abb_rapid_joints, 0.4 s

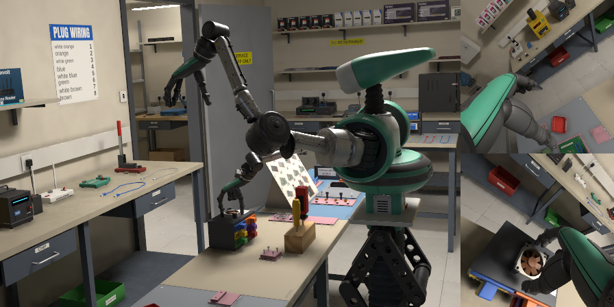R joints 73 42 -86 85 45 -60 61, 596 -194 144, -1 -1 -100, 99 -11 -1, 75, tips 15 3 125, 23 90 125, 6 95 125, -10 41 63, -22 40 58. L joints 105 48 -45 78 68 -113 19, 482 331 624, 0 0 -100, -100 1 0, 96, tips 15 12 123, 21 -106 124, 4 -106 125, -13 -107 122, -28 -104 102. Torso joints 406. Base. Camera -283 1816 763, 39 -90 -18, -92 -39 -6
T_ROB_R: MoveAbsJ [72.7,42.2,-86.4,85.0,45.0,-59.7,61.3], vmax, fine, tool0;
T_ROB_R: g_MoveTo 74.7;
T_ROB_R: Set_thumb [14.9,3.0,124.6];
T_ROB_R: Set_index [23.5,90.3,125.4];
T_ROB_R: Set_middle [6.2,95.2,125.1];
T_ROB_R: Set_ring [-10.1,41.1,63.2];
T_ROB_R: Set_little [-21.7,39.5,58.0];
T_ROB_L: MoveAbsJ [105.3,47.8,-44.8,77.8,68.5,-113.1,19.4], vmax, fine, tool0;
T_ROB_L: g_MoveTo 96.0;
T_ROB_L: Set_thumb [15.1,12.0,123.1];
T_ROB_L: Set_index [21.1,-105.7,124.2];
T_ROB_L: Set_middle [4.0,-106.2,125.3];
T_ROB_L: Set_ring [-12.5,-106.9,121.6];
T_ROB_L: Set_little [-28.1,-104.4,102.2];
Set_torso [405.8];
Set_base [0.0,0.0,0.0];

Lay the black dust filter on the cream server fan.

T_ROB_R: MoveAbsJ [75.4,48.7,-82.7,93.8,45.0,-73.0,71.5], vmax, fine, tool0;
T_ROB_R: g_MoveTo 72.4;
T_ROB_R: Set_thumb [15.0,2.5,124.6];
T_ROB_R: Set_index [23.5,90.1,125.4];
T_ROB_R: Set_middle [6.2,91.6,125.1];
T_ROB_R: Set_ring [-10.1,41.2,65.5];
T_ROB_R: Set_little [-21.4,39.4,58.9];
T_ROB_L: MoveAbsJ [105.4,47.7,-44.9,77.9,68.5,-113.2,19.6], vmax, fine, tool0;
Set_base [0.0,-0.2,0.0];
